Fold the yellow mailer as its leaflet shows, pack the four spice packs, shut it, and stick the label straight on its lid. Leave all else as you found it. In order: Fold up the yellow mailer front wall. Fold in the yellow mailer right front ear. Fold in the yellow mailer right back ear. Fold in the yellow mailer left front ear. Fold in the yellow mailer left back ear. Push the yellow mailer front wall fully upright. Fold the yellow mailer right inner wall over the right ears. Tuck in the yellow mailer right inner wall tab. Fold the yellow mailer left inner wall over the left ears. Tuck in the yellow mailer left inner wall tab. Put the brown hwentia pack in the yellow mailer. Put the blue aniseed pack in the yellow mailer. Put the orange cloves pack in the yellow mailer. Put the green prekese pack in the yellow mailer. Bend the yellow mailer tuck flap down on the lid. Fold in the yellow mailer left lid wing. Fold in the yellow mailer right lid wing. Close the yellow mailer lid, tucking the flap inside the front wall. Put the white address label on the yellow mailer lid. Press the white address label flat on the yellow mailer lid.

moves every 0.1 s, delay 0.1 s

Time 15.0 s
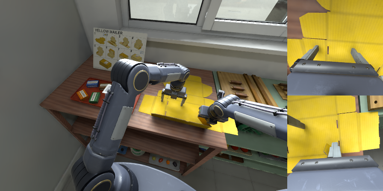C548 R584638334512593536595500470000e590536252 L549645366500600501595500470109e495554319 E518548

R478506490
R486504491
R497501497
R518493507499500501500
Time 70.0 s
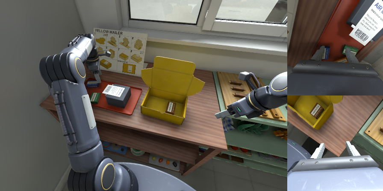C548 R590605320485594531590500543072e586533226 L433621399500600500515500401069e447550321 E518548

L454510520501505501500
L471528513
L486536506
L495525502500500500500
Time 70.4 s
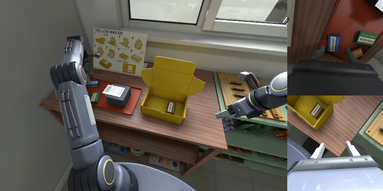C548 R590605320485594531590500543072e587533226 L416631407500600500509500400069e440566332 E518548

L498510500
L500502500
hold
hold
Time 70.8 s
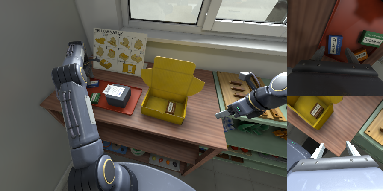C548 R590605320485594531590500543072e586533226 L416635408500600500509500400069e439567333 E518548

hold
hold
L501498499
hold
hold
L501499499
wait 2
L501508499
L501517500500501500500
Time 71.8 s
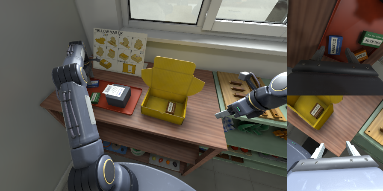C548 R590605320485594531590500543072e586533226 L416635408500600500509500400069e439567333 E518548

L501522500
L500519499
L500511498
hold
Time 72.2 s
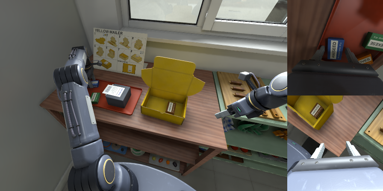C548 R590605320485594531590500543072e586533226 L416643408500600500508500400069e439569334 E518548

hold
L501499499501500500476
hold
hold
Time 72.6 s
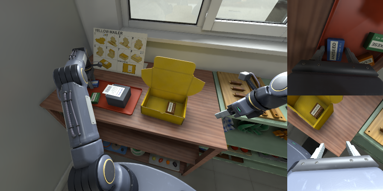C548 R590605320485594531590500543072e586533226 L416644408500600501508501400069e439569334 E518548

hold
hold
hold
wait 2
L500473499
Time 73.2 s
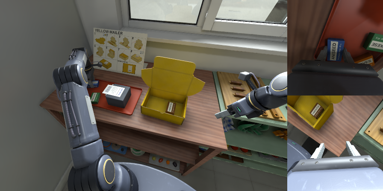C548 R590605320485594531590500543072e586533226 L416644408500600501508501400048e439569334 E518548

L502448498
L512440493500499500500
L525453487
L540473481499498500500e521469481
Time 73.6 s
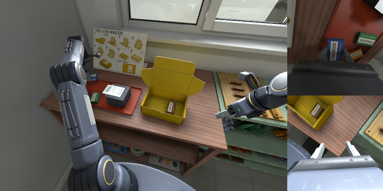C548 R590605320485594531590500543072e586533226 L422622405500600501509501400048e442561329 E518548

L551494478499496500500e523469478
L557502475499490500500e521471476
L558500472499484500500e519473475
L556497471500478500500e518476475
